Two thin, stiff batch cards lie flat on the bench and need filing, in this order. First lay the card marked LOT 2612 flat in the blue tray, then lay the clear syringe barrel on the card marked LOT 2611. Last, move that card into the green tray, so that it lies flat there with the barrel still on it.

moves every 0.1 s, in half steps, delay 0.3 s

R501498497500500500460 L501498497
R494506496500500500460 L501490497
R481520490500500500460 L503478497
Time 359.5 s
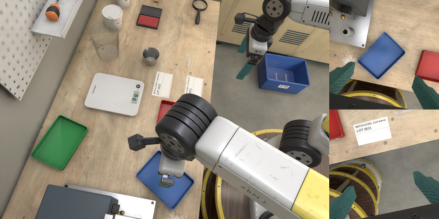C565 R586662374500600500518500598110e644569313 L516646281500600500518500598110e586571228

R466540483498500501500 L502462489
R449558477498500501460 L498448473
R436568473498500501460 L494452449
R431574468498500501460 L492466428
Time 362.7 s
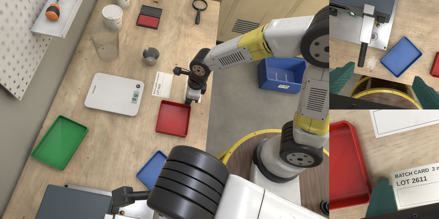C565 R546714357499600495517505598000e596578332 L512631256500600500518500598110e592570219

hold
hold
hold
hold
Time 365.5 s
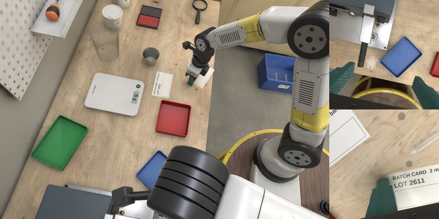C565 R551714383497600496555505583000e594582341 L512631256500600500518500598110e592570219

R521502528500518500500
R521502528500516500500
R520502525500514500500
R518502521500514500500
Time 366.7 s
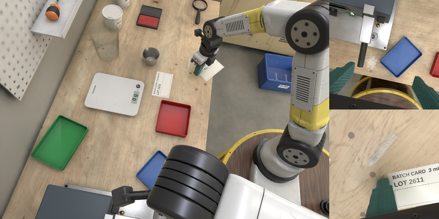C565 R558712396496600496574505567000e596584345 L512631256500600500518500598110e592570219

R433490480500534500500
R430498479500536500500
R428498480500536500500
R428498480500538500500
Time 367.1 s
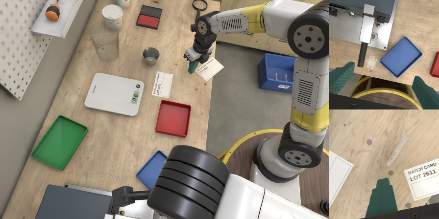C565 R547705393495600497584505554000e595582340 L512631256500600500518500598110e592570219

R430498479500538500500
R430500479501536502500
R430500479503536501500
R430498479502538499500
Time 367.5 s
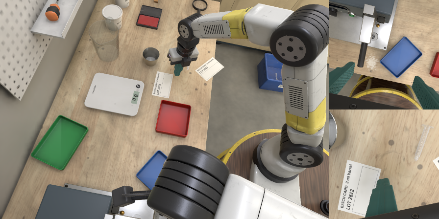C565 R531705388495600498596505528000e585585337 L512631256500600500518500598110e592570219

R430500479500536500500
R436508483501532502500
R448516485501528502500
R469526490501518502500
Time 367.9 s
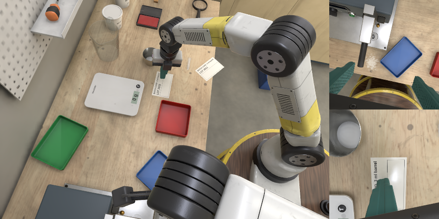C565 R514705383495600500600505497000e572591332 L512631256500600500518500598110e592570219

R490530495
R499520498500502500500
hold
R502498499
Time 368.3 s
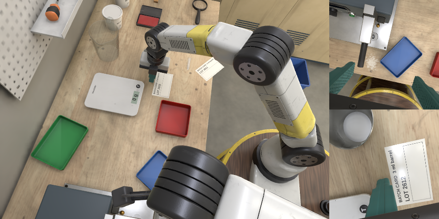C565 R506710382495600501598505483000e566595330 L512631256500600500518500598110e592570219

hold
hold
R503504501
R505510502
R504510500
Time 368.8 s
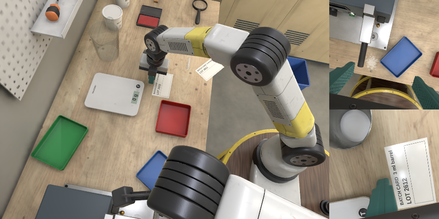C565 R506712382495600501598505482000e565597331 L512631256500600500518500598110e592570219

R502508499
R506504498
R509500496
R514502497
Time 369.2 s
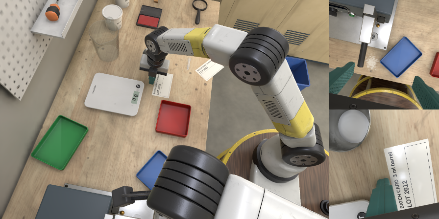C565 R506714382495600501598505483000e565597331 L512631256500600500518500598110e592570219

R516502496
R520502497500498500500
R522502496
R528502494500498500500
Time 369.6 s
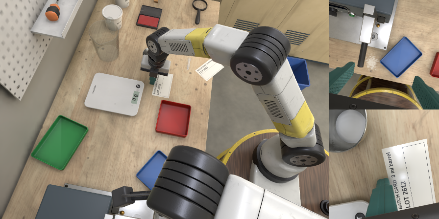C565 R507714382495600501598505483000e565597331 L512631256500600500518500598110e592570219

R531502493
R534502494500498500500
R535502496500496500500
R537502495
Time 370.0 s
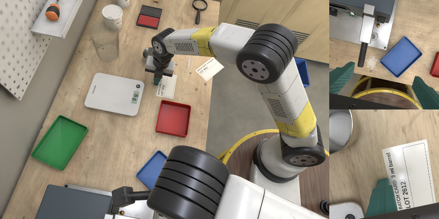C565 R512714381495600501599505484000e568595331 L512631256500600500518500598110e592570219

R537502495
R537502495
R535502497500502500500
R535504497500504500500
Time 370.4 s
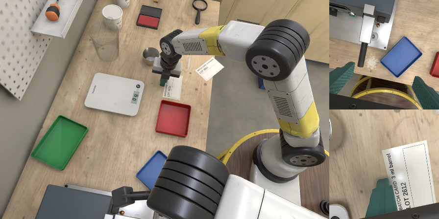C565 R520714380495600501599506486000e573590331 L512631256500600500518500598110e592570219

R535502497500504500500
R536504499500506500500
R536504499499508498500
R538504499499508498500
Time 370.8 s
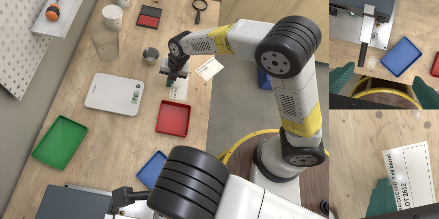C565 R527714379494600501599506484000e577587331 L512631256500600500518500598110e592570219

R537504497500510500500
R535504497500512500500
R535504497500514500500
R535504496500514500500
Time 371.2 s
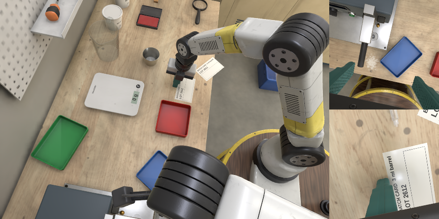C565 R534714380495600501598505479000e580586331 L512631256500600500518500598110e592570219

R537504495500516500500
R537504497500518500500
R537504497500518500500
R539504496500520500500
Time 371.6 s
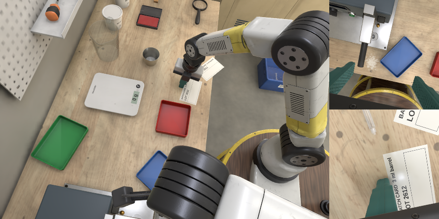C565 R541714379495600502595505469000e583583330 L512631256500600500518500598110e592570219

R537504495500520500500
R535504491499520498500
R535504491500522500500
R534504489500524500500
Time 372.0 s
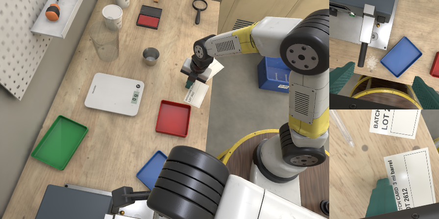C565 R548714379495600502589506456000e587581329 L512631256500600500518500598110e592570219

R536504489500524500500
R535504485500524500500
R538504482499524498500
R530502484500522500500
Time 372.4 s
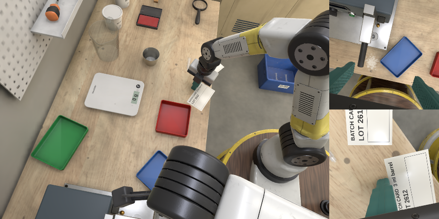C565 R555714377495600503581506442000e590579328 L512631256500600500518500598110e592570219

R525502486500520500500
R516502492
hold
hold
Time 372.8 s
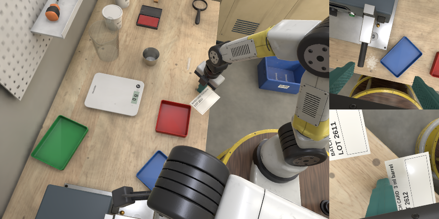C565 R562714374496600504570506429000e593577325 L512631256500600500518500598110e592570219

hold
R500484500
R499462503500500500526
R498446507503492503500
R500444511506480504500
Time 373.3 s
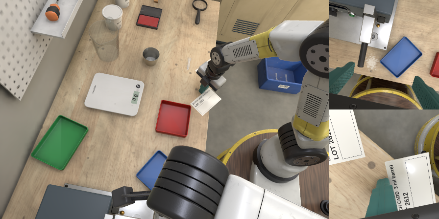C565 R563713373496600504568505427000e595576324 L512631256500600500518500598110e592570219

R505464509507472506500
R509486507507466508500
R511496507506464511500
R510498505506464511500
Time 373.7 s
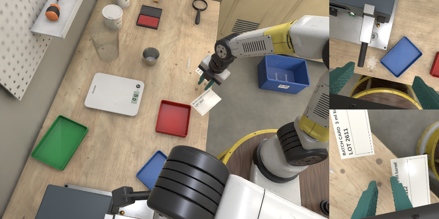C565 R562703375494600506575509434026e603573322 L512631256500600500518500598110e592570219

R512498504506464511500
R512496504504464511500
R512496504504464511500
R510498503504462511500
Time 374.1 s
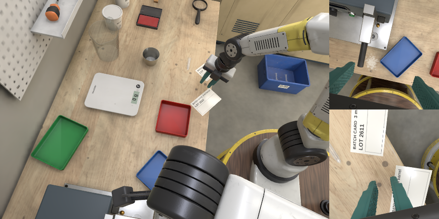C565 R565702377483598508590519460026e614571324 L512631256500600500518500598110e592570219

R510498503502462510500
R511496502500464511500
R511496502500464513500
R513496500501464515500
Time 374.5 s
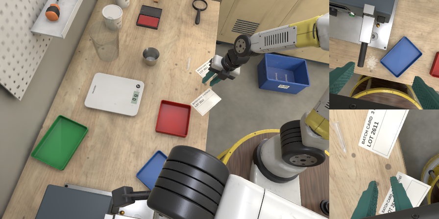C565 R566702378474597505595526484026e617571326 L512631256500600500518500598110e592570219

R515498499498464518500
R515498499497466520500
R514498497496470523500
R515498494495474526500
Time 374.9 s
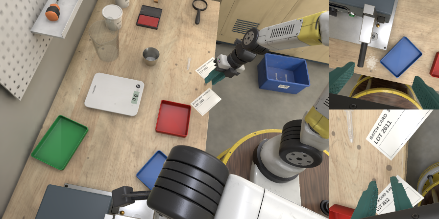C565 R569702378465593497593535509026e619571328 L512631256500600500518500598110e592570219

R518500491492476529500
R517500489489480532500
R517498489487484535500
R519498489487488535500
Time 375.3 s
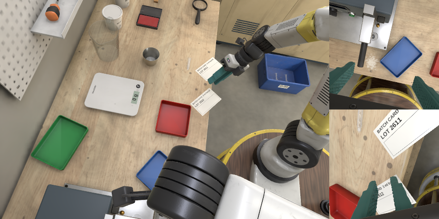C565 R572701378450585484581552526026e617574334 L512631256500600500518500598110e592570219

R519498489487490535500
R519498489485492533500
R521496488483492534500
R520496486483490534500
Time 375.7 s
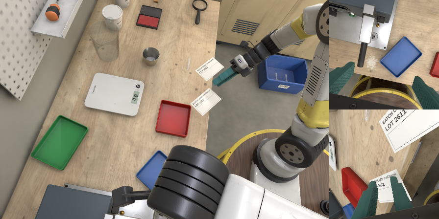C565 R575701376433568470562573528026e613580347 L512631256500600500518500598110e592570219

R520498486483490534500
R520500486482492532500
R517514489480494533500
R511528494480496533500e507602581
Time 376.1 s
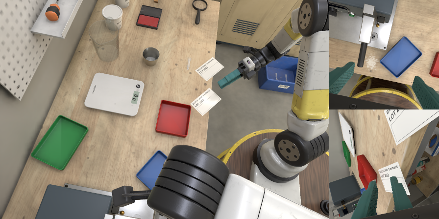C565 R580701374421545458539589521026e612592364 L512631256500600500518500598110e592570219

R505542496482498532500e515610575
R502548495483500530500e537604565
R503538497487500522500e543580546
R504524499492500514500e531552527
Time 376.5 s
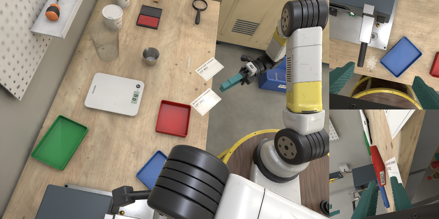C565 R582707372415514449512599507026e616616385 L512631256500600500518500598110e592570219

R501510497496500508500e515524511
hold
hold
hold
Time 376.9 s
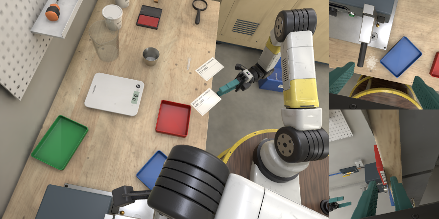C565 R583713372414500449500600500026e622628391 L512631256500600500518500598110e592570219

R490500491e507494497
R479500484500500500488e514490497
R474498482e505492496
R477498483
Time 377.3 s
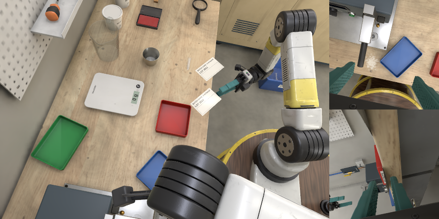C565 R582713372414500449500600500026e623629392 L512631256500600500518500598110e592570219

R488500490
hold
R501498497
hold
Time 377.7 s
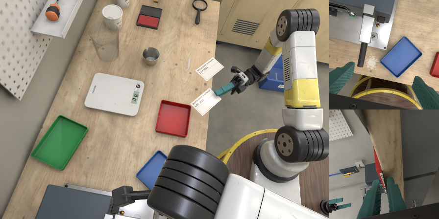C565 R577713369414499449500600500014e624628391 L512631256500600500518500598110e592570219

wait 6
R501498497500500500486
hold
hold
hold
hold
hold
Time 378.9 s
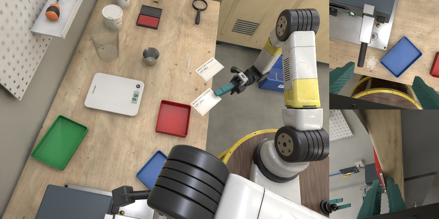C565 R577713369414500449500600500014e624627391 L512631256500600500518500598110e592570219

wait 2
R501484497
R501464497
R501442497
R501424497
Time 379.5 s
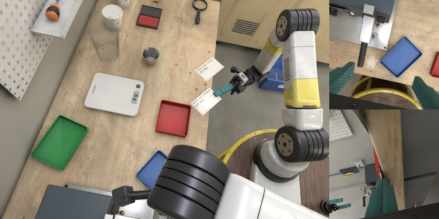C565 R577712369414500449500600500000e624626391 L512631256500600500518500598110e592570219

R497406493500498500500
R492402484500492500500
R475422462500482500500
R457448443501470502500
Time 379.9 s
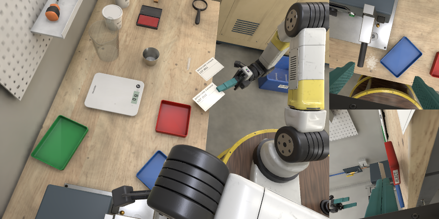C565 R577699368414500449500600500000e624617386 L512631256500600500518500598110e592570219

R449474433501464502500
R448492430500464500500
R448500430500464500500
R448502430502462499500
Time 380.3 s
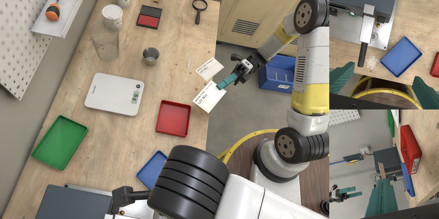C565 R569685359424500435500600500000e620602375 L512631256500600500518500598110e592570219

R448502430504462499500
R449502432504464500500
R449502433504464500500
R451504433506464498500
